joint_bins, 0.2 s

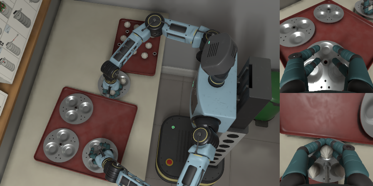R joints 88 21 -102 79 -87 73 -123, 517 -52 793, 0 8 -100, 100 0 0, 0, tips 19 -9 130, 19 5 131, -19 23 131, -19 -22 131. L joints 58 78 -78 103 -67 32 -136, 524 267 816, 48 -57 -67, -77 -64 0, 29, tips 19 22 131, 19 -23 131, -19 -23 131, -19 23 131. Torso joints 612. Base. Camera 305 699 2390, 4 -44 -90, -99 -14 3

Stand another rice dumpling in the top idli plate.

127 128 128 127 128 127 128 0 128 126 128 128 131 128 128 128 128 128 128 128 128 128 128 128 128 128 128 65 128 128 128 128 128 128 128 128 128 128 128 128 128 128 128 128
